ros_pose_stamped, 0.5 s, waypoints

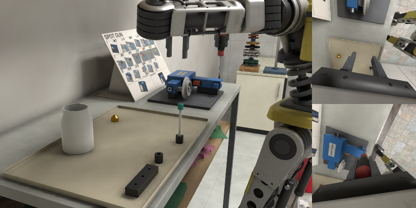R 365 -109 223, 2 -3 -100, -61 -79 1, 29. L 329 231 223, 0 0 -100, -97 -26 0, 46. Base. Camera -328 1050 391, 64 -70 -31, -74 -68 1
right_pose: {position: {x: 0.3654, y: -0.1088, z: 0.2229}, orientation: {x: 0.946, y: -0.324, z: 0.013, w: 0.010}}
right_gripper: {position: 0.0288}
left_pose: {position: {x: 0.3286, y: 0.2311, z: 0.2233}, orientation: {x: -0.793, y: 0.610, z: -0.002, w: 0.002}}
left_gripper: {position: 0.0457}
base: {forward: 0.0000, left: 0.0000, turn_left: 0.000}

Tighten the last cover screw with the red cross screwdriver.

right_pose: {position: {x: 0.3663, y: -0.1082, z: 0.2189}, orientation: {x: 0.852, y: -0.524, z: 0.008, w: 0.006}}
right_gripper: {position: 0.0188}
left_pose: {position: {x: 0.3290, y: 0.2308, z: 0.2232}, orientation: {x: -0.793, y: 0.610, z: -0.001, w: 0.001}}
